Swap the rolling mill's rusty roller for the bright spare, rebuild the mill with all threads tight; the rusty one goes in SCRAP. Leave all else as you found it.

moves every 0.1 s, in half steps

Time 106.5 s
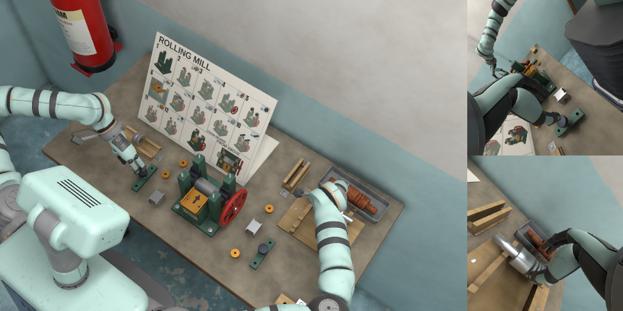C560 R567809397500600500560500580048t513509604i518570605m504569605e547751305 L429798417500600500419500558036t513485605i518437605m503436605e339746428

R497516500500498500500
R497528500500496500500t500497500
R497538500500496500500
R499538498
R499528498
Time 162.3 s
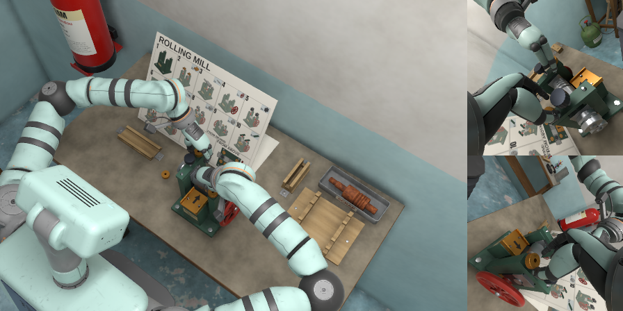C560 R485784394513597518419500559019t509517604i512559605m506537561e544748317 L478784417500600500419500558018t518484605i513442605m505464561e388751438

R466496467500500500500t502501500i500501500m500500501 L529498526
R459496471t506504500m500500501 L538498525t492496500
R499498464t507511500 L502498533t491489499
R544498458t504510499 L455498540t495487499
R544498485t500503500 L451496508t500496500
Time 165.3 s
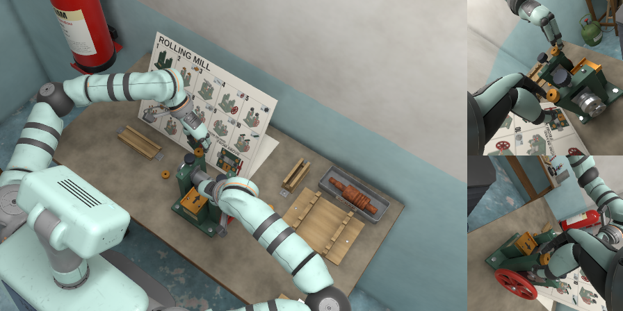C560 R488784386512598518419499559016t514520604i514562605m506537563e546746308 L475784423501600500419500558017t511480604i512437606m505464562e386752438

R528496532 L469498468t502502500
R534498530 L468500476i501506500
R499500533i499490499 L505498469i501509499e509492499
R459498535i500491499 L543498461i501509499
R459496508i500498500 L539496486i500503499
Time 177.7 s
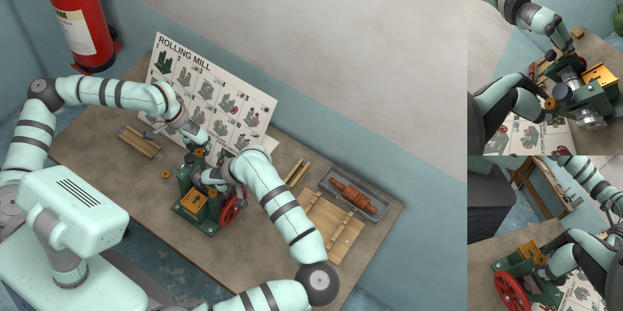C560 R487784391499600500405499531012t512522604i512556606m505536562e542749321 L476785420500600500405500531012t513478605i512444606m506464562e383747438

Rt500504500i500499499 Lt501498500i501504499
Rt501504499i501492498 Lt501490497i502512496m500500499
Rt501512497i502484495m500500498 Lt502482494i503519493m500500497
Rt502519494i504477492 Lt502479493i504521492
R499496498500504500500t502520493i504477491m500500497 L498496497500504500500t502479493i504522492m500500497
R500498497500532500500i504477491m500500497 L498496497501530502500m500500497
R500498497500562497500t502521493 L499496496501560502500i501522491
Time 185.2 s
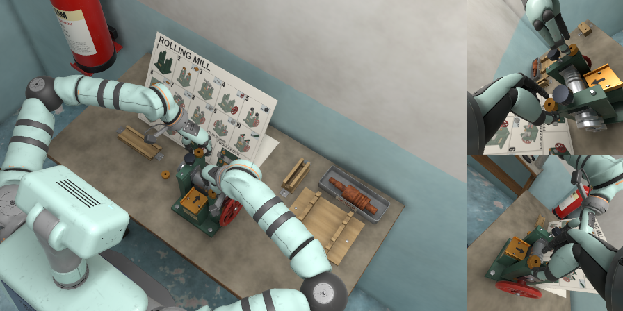C560 R487780390500600500437500578020t512516604i513563606m505536562e544740313 L477785420500600500402501522018t513482604i513440606m505464562e382746438

L497496500t500495500i499506500
Lt500496500i500506500
Lt500496500i500507500
Lt500493498i501509497m500500499
Lt501485496i502516494m500500497
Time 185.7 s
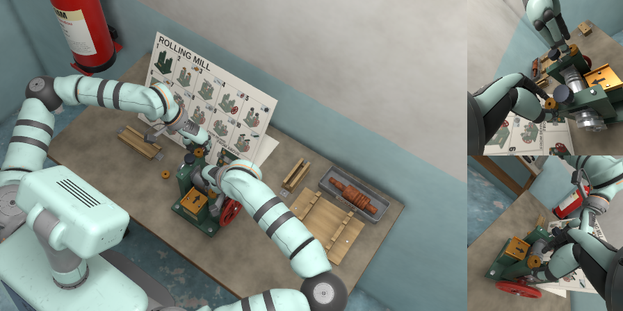C560 R487780390500600500437500578020t512516604i513563606m505536562e544740313 L477785420500600500402501522011t513478605i513445606m505464562e382746438

L499498498500504500500t502478492i504523490
L498498497501536502500t502478492m500500497
L498496497501574502500t502476492i504523491m500500497
L498496497500592500500t502476491i505525489
L498496497499590498500t500478492i504523490m500500497
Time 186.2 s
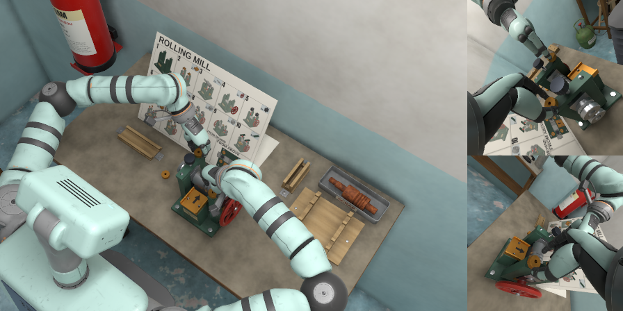C560 R487780391500600500437500578020t512516604i513563606m505536562e544740313 L477785420500600500428500570009t518476604i512446605m505463557e388751438

L498496497499560498500t497478492i504525490
L498496497500524500500t494477491i505526488m500500497
Li505526489
L498498501t493477491m500500498
Lt496482494i504521492
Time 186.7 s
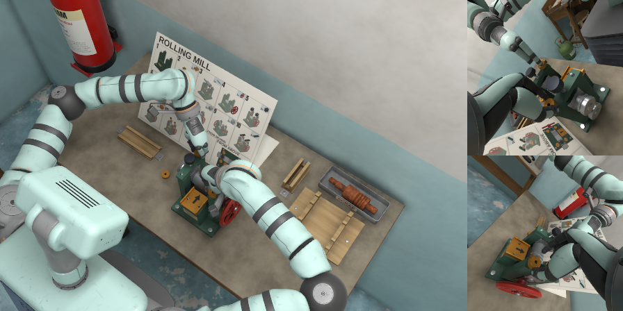C560 R487780390500600500437500578020t512516604i513563606m505536562e544740313 L476785420500600499443501582008t519475604i513447605m505463554e394753437

R500488500t501501500i500499500 Lt498493498i502508498
R500474500 L500498503503496500500t500501500i499500500m500500501
R503466500i499499500 Li497499500
R510466500500498500500 L497496500500500500500t499502500i499499499
R526478506500494500500 L500498500500500500500t499502500i499499499
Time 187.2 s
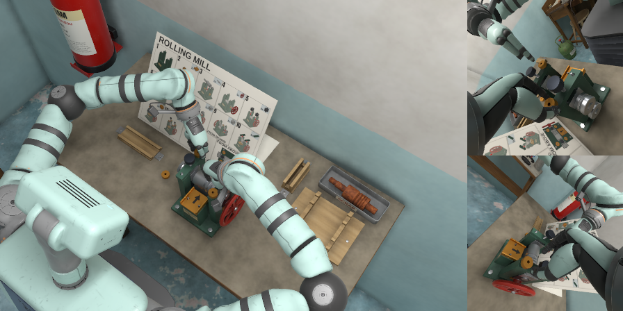C560 R489773391500600500436500577019t513517604i513562606m505536562e543737312 L476784420500600499442501582011t520477604i513444606m505463555e394753437

R541494509500492500500 L500496500t499505500i499496499m500500501
R557504510500490500500 L499480498t496508500i499492500m500500504
R568508512500486500500 L498460497t495506500i500492500m500500505
R575512515500484500500 L490446500500498500500t495504500i500496500m500500505
R578518515500484500500 L480442502500494500500m500500504
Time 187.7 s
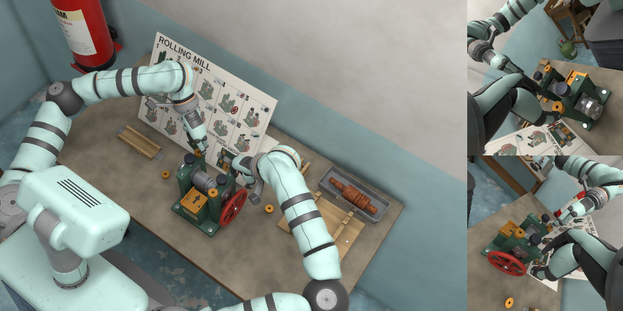C560 R507776395499600500427499568019t513517604i512562606m505536562e545742311 L475776421500600500441500581022t514485604i513436605m505464560e394749437

R575528515500486497500 L458464506500486500500e455474506
R567540513500488497500 L435492513500478500500t499500500
R553554511502488499500 L414520518500472500500m500500501
R540566511502490499500 L404542521500470500500
R526574506 L417566516498474501500
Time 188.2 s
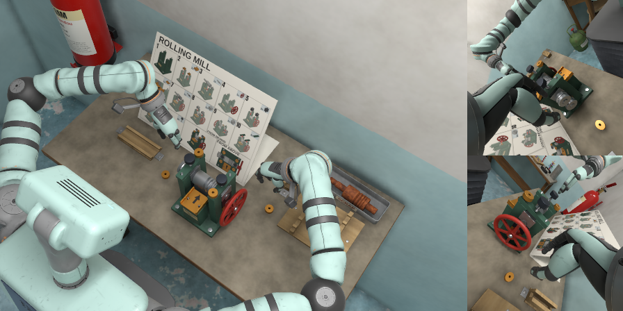C560 R523791399499600500420499560019t513517604i512562606m505536562e545753314 L455780425501600501424500565023t513485604i513436605m505464562e370747438

R516578501499498498500e497538507 L438588510498480501500
R507582500e497538507 L465602506500488500500
R502580499 L482608503
R499570498 L493606500
R499556498 L499594498
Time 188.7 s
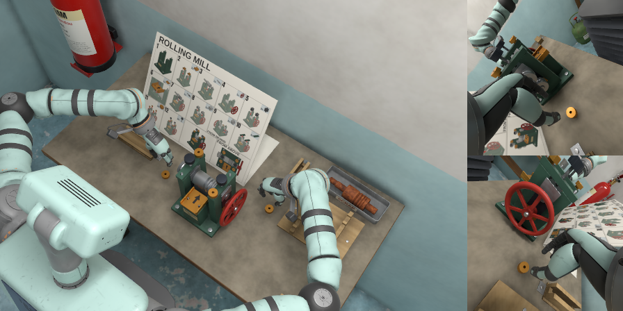C560 R525813399499600500419500559019t513517604i512562606m505536562e545763315 L448809427500600500419500559023t513485604i513436605m505464562e358761437

R498542497 L498572497500498500500
R498526497 L498546497
R498512497 L499522498
L499506498
hold
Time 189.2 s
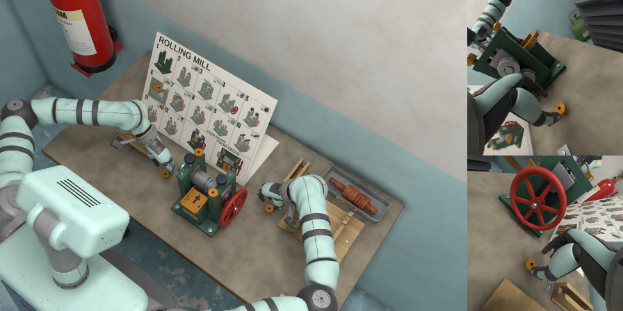C560 R525819399499600500419500559019t513517604i512562606m505536562e544768315 L448819426500600500419500558023t513485604i513436605m505464562e358767436

hold
R500514500 L499514498
R502532499 L499530498
R502536499 L499536498e509516499
R499532498 L500532500
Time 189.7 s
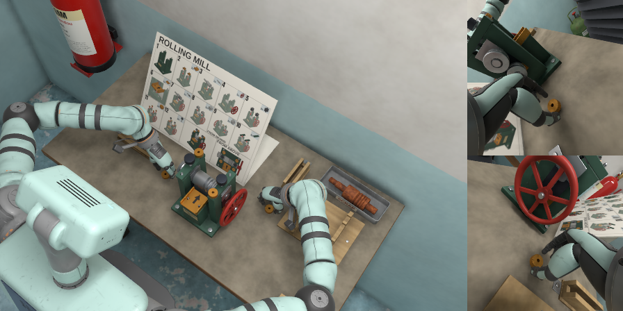C560 R525826399499600500419500559019t513517604i512562606m505536562e543771315 L448826427500600500419500558023t513485604i513436605m505464562e359770436

R498518497 L499518498
hold
hold
hold
Rt500502500i500496500 Lt499498500i500502500
Rt500504500i500494500 Lt499495500i500504500
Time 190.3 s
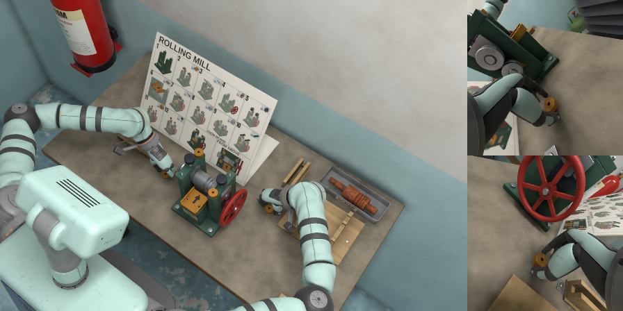C560 R525827399499600500419500559019t513517604i512561606m505536562e543772315 L448827426500600500419500558022t513485604i513436605m505464562e359771435

Rt500504500i500494500 Li500504500
Rt500504500i501493500 Lt500496500i500504500
Rt500504500i501493500 Lt500497500i500504500
Rt500499500i500498499 Lt500497500i500504500
R499498498t500506499i500493498m500500499 Lt500497500i500504500
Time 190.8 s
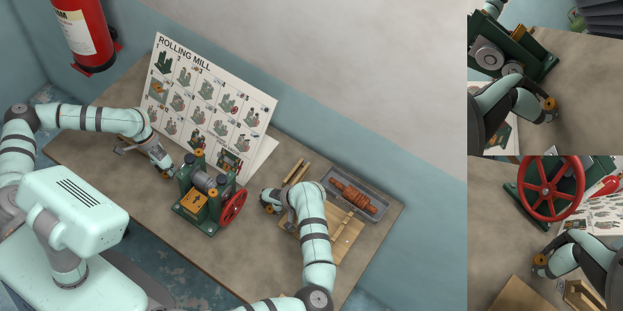C560 R525827399499600500419500559012t513520605i513555606m505536562e543772315 L448827426500600500419500558013t513479604i513442605m505464562e359771435

Rt501513497i502488496m500500497 Lt500497500i500504500
Rt501518495i502484495 Lt500501500i500500501
Rm500500497 Lt501495499i501505499m500500499
Rt501517495i502483494m500500497 Lt501489497i502511496m500500497
Lt501484495i502516494
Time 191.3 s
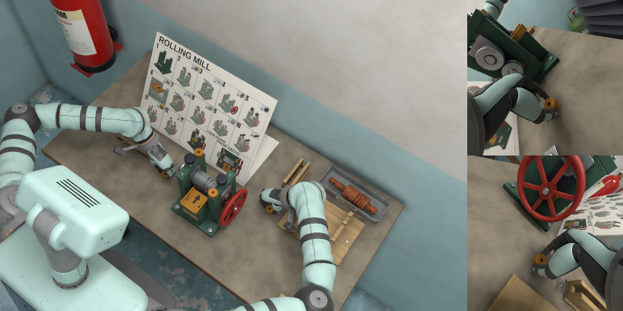C560 R525827399499600500419500559010t513522604i513553605m505536559e543772315 L448827426500600500419500558011t513477604i513445605m505464561e359771435

R499494498m500500497 L499494498i502514495m500500497
R499482498 L499476498t501484496i502514496m500500497
R499464498 L500452497
R499442498m500500498 L500422497m500500497
R498426497 L500400497
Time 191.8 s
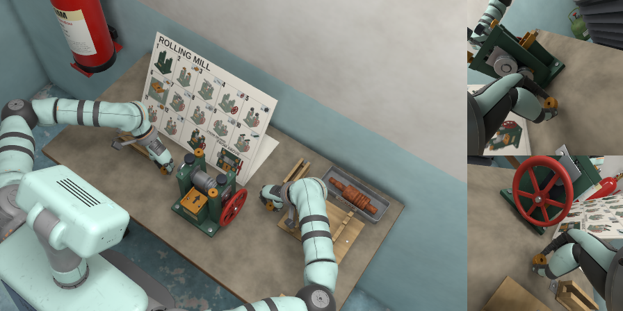C560 R525820399500600500419500559010t513522604i513553605m505536555e544769315 L448818426500600500419500558009t513476604i514444605m505463557e358766436

R498414497e505454504 L503390493500496500500
R494408499500498500500m500501498e503450508 L508388487500492500500t502486495m500500498
R488408501500494500500e499454513 L516388478500486500500
R478410504500488500500 L525392470498478501500
R463416507500480500500 L535402457498468501500m500499498
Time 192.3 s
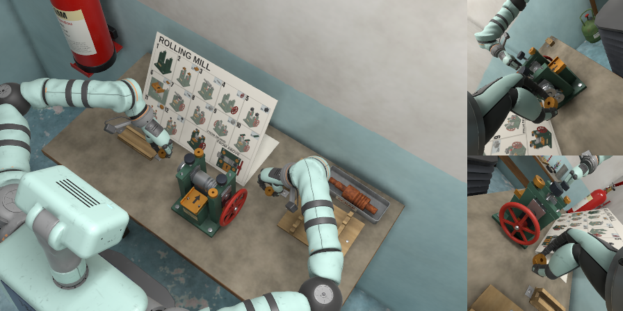C560 R523796400500600500417500555011t513522604i513553605m505537553e544756316 L452788422500600500413500548009t513476604i514444605m505463554e360750437

R448426510500474500500 L542412445499460498500
R435442513500466500500 L547428442499456498500
R426454514500462500500 L547446442499456498500
R428468513500464500500 L538486453499464498500
R434480511500466503500 L525522467499476498500
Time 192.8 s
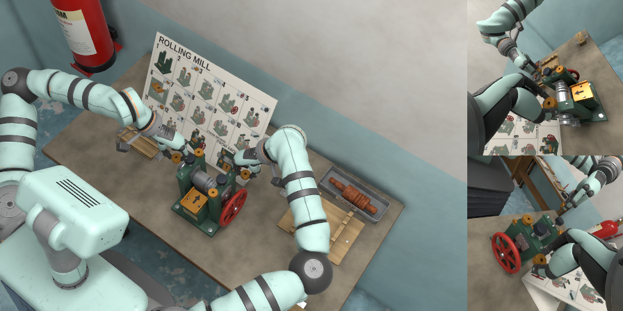C560 R505782403500600500404500527011t513522604i513553605m505537553e539750329 L464773408500600500401500512010t513476604i514444605m505462553e372736436

R450486509500474503500 L511538482500488500500
R466490507500484500500 L503538493500496500500
R481494501500492500500 L499522496
hold
hold
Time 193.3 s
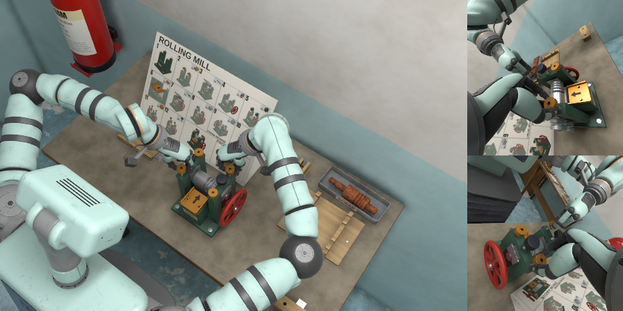C560 R497780405499600499401500513011t513522604i513553605m505537553e535749335 L466780406500600500400500507010t513476604i514444605m505462553e375739437

hold
hold
hold
R497506500 L497506500
R496512498502502499500 L497514500
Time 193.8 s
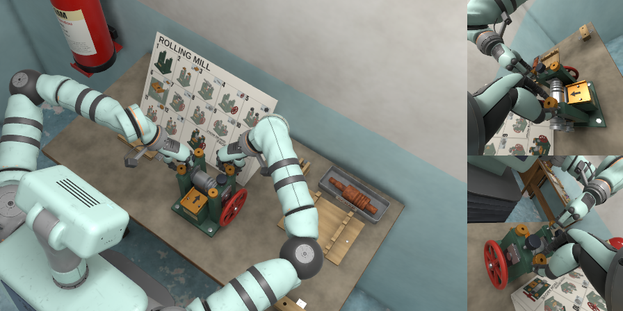C560 R497782405499600500401499513011t513522604i513553605m505537553e535750335 L466782406500600500400500507010t513476604i514444605m505462553e375739437

R498512497 L497514500
R500510497500504500500 L499510498500504500500
R499504498500518500500 L500504497500520500500
R499500498500534500500e514494478 L500498497500538500500
R500498497500542500500 L499498498500546500500
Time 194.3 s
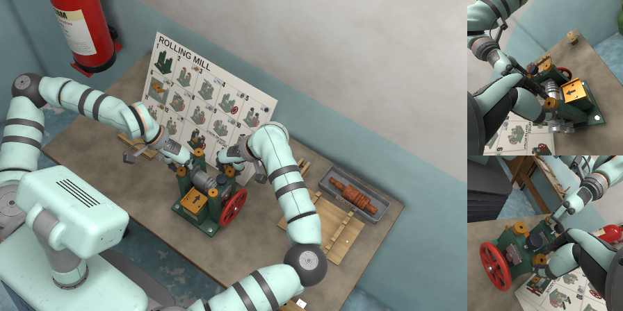C560 R497784405500600500405500531011t513522604i513553605m505537553e538750332 L466784406500600500404500527010t514476604i513445605m505462553e375743438

R499498498500544500500 L500498500500548500500
R499498498500544500500 L500498500500548500500
R499496498500540500500 L499496498500544500500
R499494498500524500500 L499494498500528500500
R500492497 L499492498
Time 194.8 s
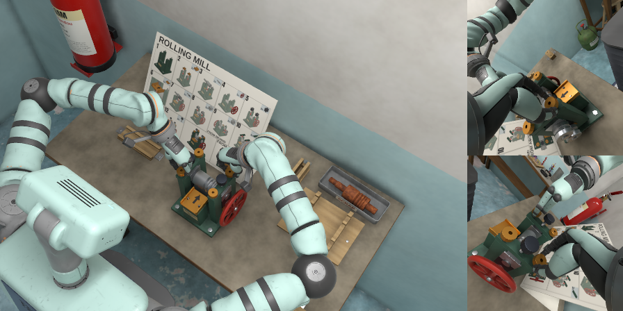C560 R497784405500600500419500559011t512522604i513553605m505537553e541748325 L466784406500600500419500559010t515476604i513445605m505462553e378748439

R499492498 L499492498
hold
Lt499486496
hold
Rt502513496i502488496 Lt499489497i501512496
R498496497500502500500t501504499i501496499 L499496498500504500500t499496499i500504499
R498498494500504500500t500499500i500501500 L500498500503506498500t500501500i500499500
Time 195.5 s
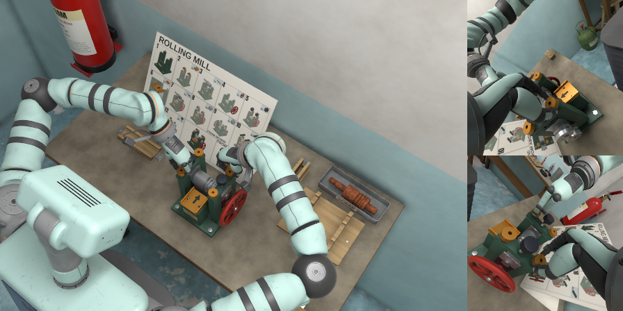C560 R497783405500600500420500560011t513521604i513554606m505537553e541747325 L466783406500600500419500559011t515476604i513444605m505462553e378748439

R492498486t500499500i500501500 L505498506513500491500t500501500i501499500
R488498477500498500500t500498500i500501500 L509498513523496484500t500502500i501498500
R500498473500496500500t500497500i500502500 L496498515524498482500t500502500i500497500
R515498477t500496500i500505500m500500502 L481498514519498486500t499503500m500501504
R517498500t500499500m500499506 L479498495511500492500m500500505
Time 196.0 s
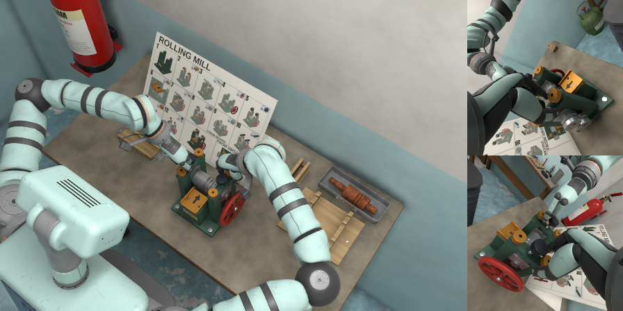C560 R497784400499600500419500559016t512518604i513557606m505537553e543747320 L466784410512598517419500558015t515479604i513441605m505463553e373748439

R518498524 L481498474t498502500m500500505
R531498529i499501499m500500505 L468500469m500500505
R542498527m500500502 L460500472
R499498536i499491499 L500498463i502511499
R448496540 L546498454i501510499
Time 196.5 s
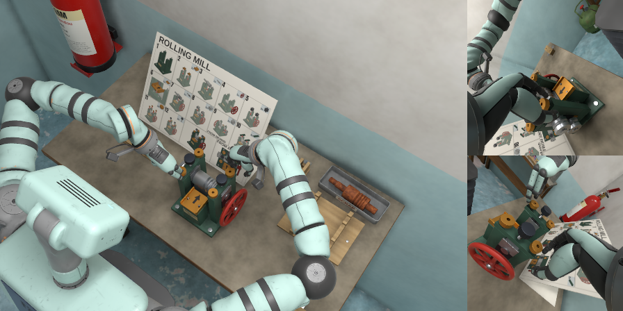C560 R502784408499600499419500559018t512518604i512561605m505537559e540749327 L461784403514597518419500559017t513481604i513439605m505463560e371747438

R451496508i500498500m500500502e488492521 L545498487i500502500m500500501
R475498469e509490481 L523498525
R473496463t502500500 L525496531i499498500m500500501e513504501
R466498470t508502500i501500500m500500501 L532498526t491498500
R498498467t510509500 L501498532t491491500
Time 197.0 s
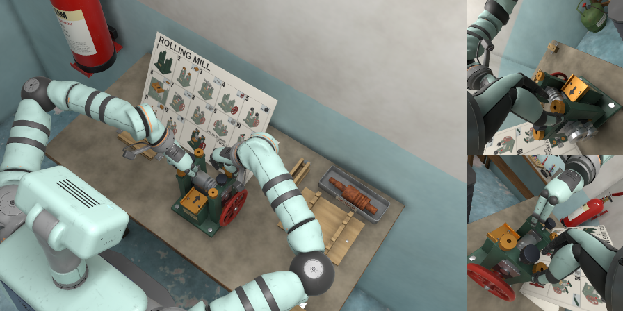C560 R492784405500600500419500559025t509510605i513560605m505536561e540747326 L471784406513597518419500559025t515490605i513440605m505463561e380747438

R539498465t507511499 L460498534t494489499
R538496487t501504500m500500501 L456496507t499496499m500500501
R523496518t499501500 L470496475t501500500
R533498525t498499500i499499500 L466498470
R540498525t498499500 L461498474i502506500
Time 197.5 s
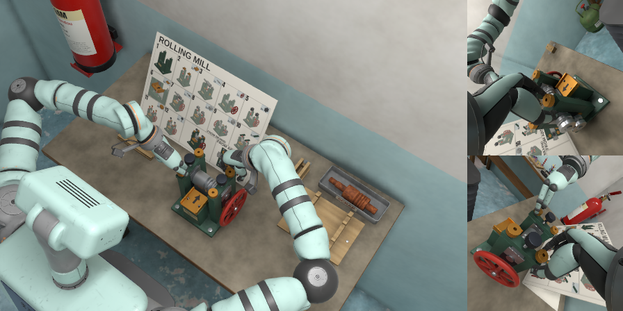C560 R501784404499600500419499559020t514519604i513568606m505536562e542748323 L462784406514597518419501559021t512481604i511431606m505463562e370747438

R499498536i499490499 L503498463t501501500i502511499
R451498541 L549498455i502510499
R453498510i500498500 L545498487i500502500
R473498470i500501500 L524498527
R472496461 L525496531i499498500
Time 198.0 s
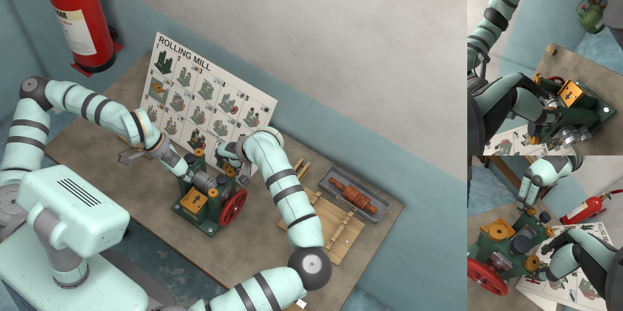C560 R496784408500600500419500559019t506516604i513559605m505536562e540748328 L467784403513598518419500559020t520484605i513441605m505463562e378747438

R468496469t507502501 L530498525t492497500
R500498466t510509500 L498498531t491490499i500499500
R537498463t507511499 L460498534t495489499
R536496489t502504499e507498483 L459496508t499496499
R523496518t499500500 L471498477t502500500
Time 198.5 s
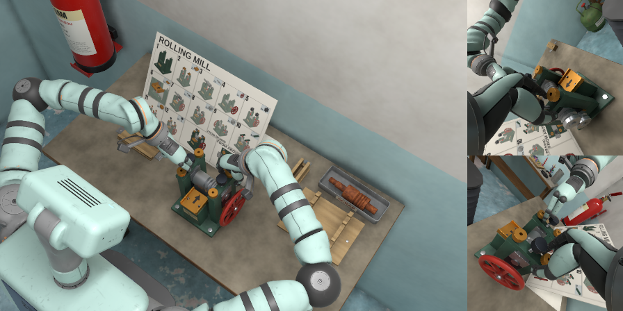C560 R498784401499600500419499559016t515520604i513561605m505536562e542747321 L465784409514597518419500559016t510480604i513439605m505463562e372748438

R532498526t498499500 L466498470
R542498527i499495500 L461498474i502506500
R499498536t499499500i500490499 L503498463i502511499
R449498542 L549498455i501510499
R453498510i500499500 L545498487i500502499
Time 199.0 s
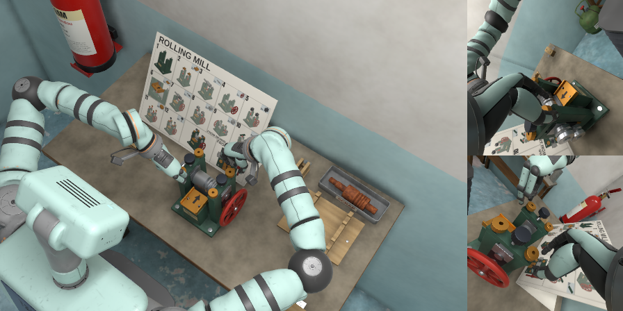C560 R498784411499600499419500559016t513519604i513559605m505536562e539748330 L465784400513597518419500559016t512481604i513441605m505463562e376747438

R475496469 L523498525i499499500
R472496461 L524496532
R466496470t507503501 L532498526t491498500
R499498468t508510500 L501500532t491491499i500499500
R539498465t505511500 L460498534t494489499
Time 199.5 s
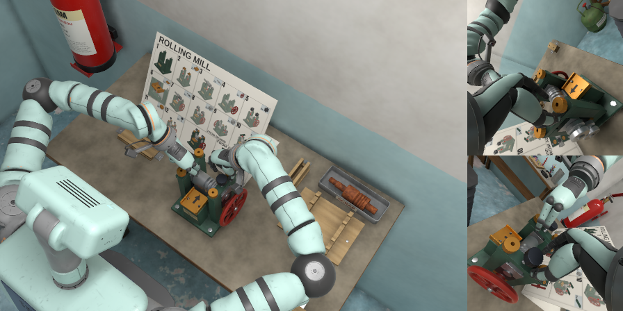C560 R493784403500600500419500559019t513516605i513560605m505536562e541747324 L470784408513597518419500559020t512484605i513440605m505463562e378748439

R538496487t501504500 L459496508t499496499
R523496515t499500500 L471496477t502500500
R533498525 L466498470
R542498527 L460498472i502506500
R499500536t499499500i500490499e483498537 L502498462i502511500
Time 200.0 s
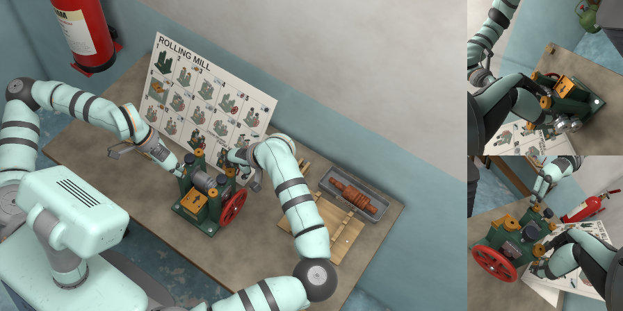C560 R503784406499600500419500559018t513519605i512564606m505536562e541749324 L460784405514597518419500559020t512481604i512434606m505463562e368747438

R448498540e475494550 L549498455i501510499
R451498508i500499500e488494524 L546498489i500502500
R475498469 L524500527i499499500
R473496463 L524496532
R466496470t508503500 L530498528t492498500
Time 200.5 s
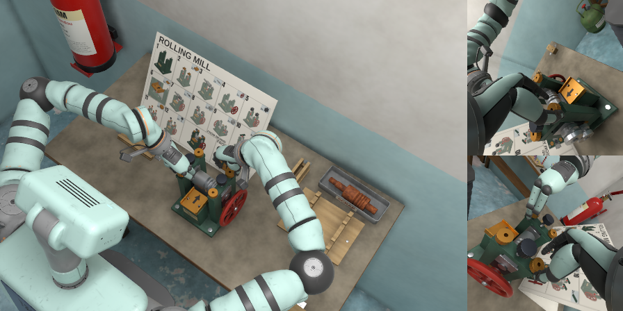C560 R494784406500600500419500559025t505511605i513560605m505536562e540747327 L469784404513597518419500559025t520489605i513441605m505463562e378748438

R498496467t510509500 L501498532t490491499i500499500
R539498465t506511499 L460498534t493489499
R538498487t501504500 L459498508t498496500
R525496517t498500500 L472498476t502500500
R533498525 L466498470
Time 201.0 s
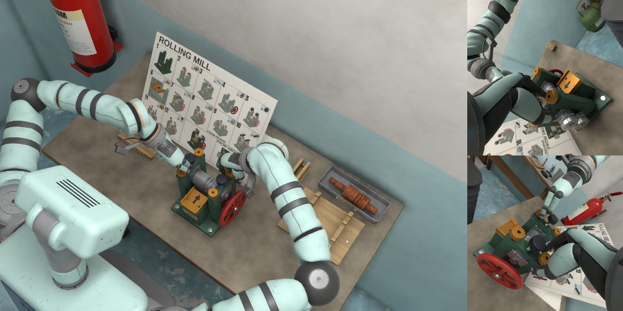C560 R499784403499600500419499559018t514520605i513565606m505536562e542748322 L464784408514597518419500559019t511480604i511435606m505463562e372748438

R540498525i499495499 L461498474i502506499
R499498536i500490499 L502498462i502510499
R449498542 L547498456i501510499
R453498510i500499500 L546498489i500502500
R473498470 L524498527
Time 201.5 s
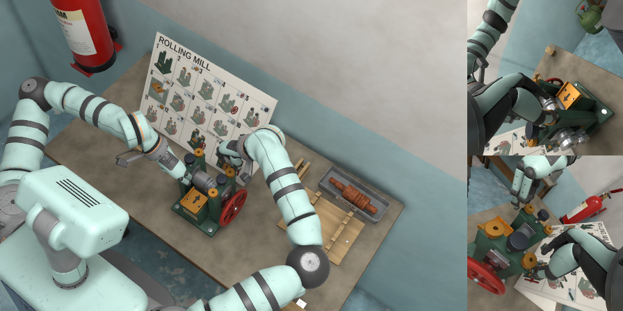C560 R496784410500600499419500559016t511518604i513559605m505536562e539748330 L467784401513598518419500559017t516482604i513442605m505463562e378747438

R472496461 L525496531i500498500
R466496470t507502500e505492489 L532496524500500500500t492497500
R489498478t510509500e505494489 L511496522494500505500t491490499
R521498482t507512499 L480498520485500511500t494488499
R526498496t502505500 L471500504477500516500t498495499
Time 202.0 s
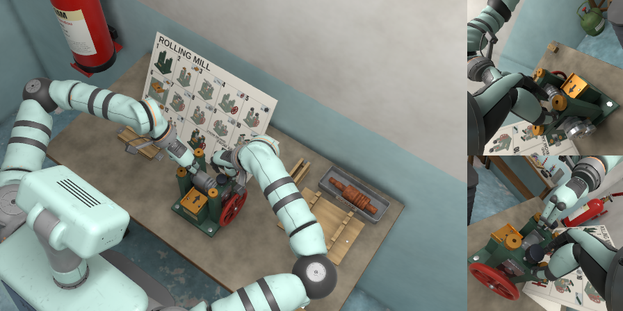C560 R494784403500600500419500559017t514518604i513560605m505536562e541747324 L469784408509599512419500559017t511481604i513440605m505463562e378748439

R520500510t499501500 L478500486473500517500t501500500
R511498512t498499500 L489498488484500512500t503501500
L496498495
Rt499499500 Lt501501500
hold
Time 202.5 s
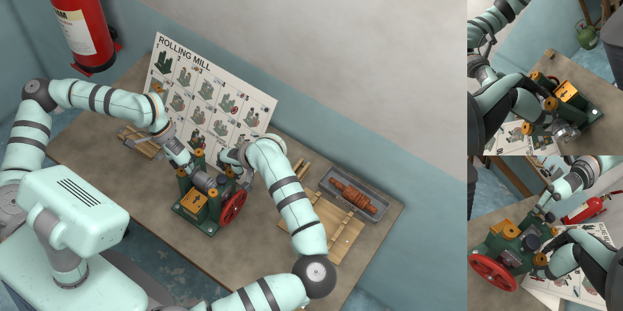C560 R497785405499600500419500559016t513519604i513560605m505536562e541748325 L466785406500600500419500559017t513481604i513440605m505463562e378749439

R496498495 L499496498502500499500
R489496488 L505496506513500491500
R486494478 L509494516523500484500
R500494473 L497496520524500482500
R514496478 L482496516519500486500
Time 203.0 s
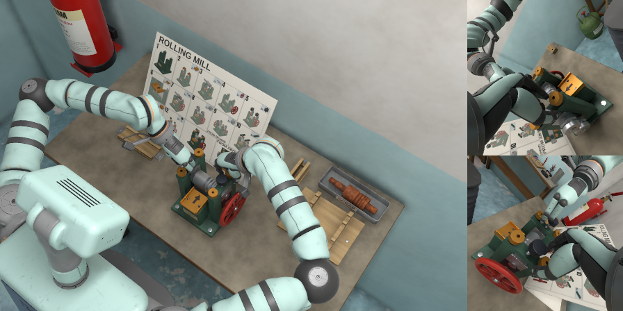C560 R496784401500600500419500559016t513519604i513560605m505536562e542747322 L467784409510599513419500559017t513481604i513440605m505463562e376749439

R516498501 L478498494511500492500
R516498523 L480500472
R533498528 L468500469i500502500
R542500527 L460500472i501506500
R499500536i500491499 L500500463i501511500
